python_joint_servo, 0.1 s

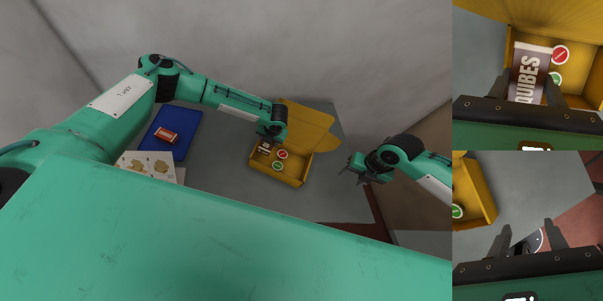R joints 38 64 -59 116 64 -83 61, 464 -346 198, 1 1 -100, -24 -97 -1, 55. L joints 75 9 -108 83 65 -64 71, 580 -44 142, 19 -4 -98, -22 -97 0, 54. Torso joints 843. Base. Camera 120 16 816, 47 14 -87, 27 -96 0
right.servo_j([0.664, 1.119, -1.032, 2.019, 1.112, -1.444, 1.063])
right.gripper.move(0.055)
left.servo_j([1.302, 0.165, -1.891, 1.454, 1.126, -1.117, 1.236])
left.gripper.move(0.054)
torso.move(0.843)
base.move(0.000, 0.000, 0.000)

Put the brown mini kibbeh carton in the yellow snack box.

right.servo_j([0.662, 1.118, -1.033, 2.018, 1.110, -1.441, 1.063])
left.servo_j([1.277, 0.028, -1.880, 1.355, 1.127, -1.139, 1.283])
left.gripper.move(0.052)
torso.move(0.844)
